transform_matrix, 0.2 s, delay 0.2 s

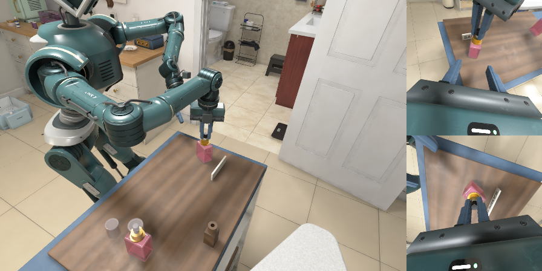R 484 -213 121, 0 1 -100, 100 -4 0, 14. L 424 -117 130, 40 -66 -63, -87 -50 -2, 57. Base. Camera 428 -904 637, 6 80 -60, 100 -3 5
right matrix: 0.042 0.999 -0.004 0.484 0.999 -0.042 0.006 -0.213 0.006 -0.004 -1.000 0.121; gripper: 0.014
left matrix: 0.303 -0.866 0.399 0.424 -0.558 -0.500 -0.662 -0.117 0.773 -0.022 -0.634 0.130; gripper: 0.057
base: 0.000 0.000 0.000

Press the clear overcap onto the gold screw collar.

right matrix: 0.036 0.999 -0.005 0.484 0.999 -0.036 0.006 -0.213 0.005 -0.005 -1.000 0.119; gripper: 0.030
left matrix: 0.303 -0.866 0.399 0.424 -0.558 -0.500 -0.662 -0.117 0.773 -0.022 -0.634 0.129
